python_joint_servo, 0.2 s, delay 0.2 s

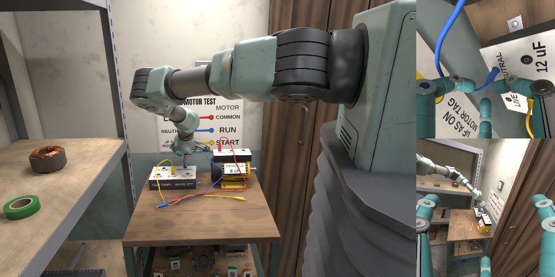R joints 44 36 -1 107 -91 99 -135, 449 -156 519, 3 100 -9, 95 -6 -29, 142, tips 0 -82 147, 71 41 147, -71 41 147. L joints 65 70 -97 77 66 -40 65, 536 603 101, 49 24 -84, -77 -33 -54, 26, tips 0 19 132, 21 -12 132, -17 -10 132. Torso joints 492. Base. Camera -415 251 558, 91 24 -35, 25 -97 -2
right.servo_j([0.766, 0.624, -0.024, 1.876, -1.580, 1.727, -2.359])
right.gripper.move(0.142)
right.move_thumb(0.000, -0.082, 0.147)
right.move_index(0.071, 0.041, 0.147)
right.move_middle(-0.071, 0.041, 0.147)
left.servo_j([1.133, 1.219, -1.691, 1.338, 1.151, -0.693, 1.135])
left.gripper.move(0.026)
left.move_thumb(0.000, 0.019, 0.132)
left.move_index(0.021, -0.012, 0.132)
left.move_middle(-0.017, -0.010, 0.132)
torso.move(0.492)
base.move(0.000, 0.000, 0.000)

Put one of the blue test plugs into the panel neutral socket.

left.servo_j([1.176, 1.319, -1.686, 1.549, 1.169, -0.864, 1.172])
left.gripper.move(0.016)
left.move_thumb(0.000, 0.015, 0.133)
left.move_index(0.015, -0.008, 0.133)
left.move_middle(-0.013, -0.008, 0.132)
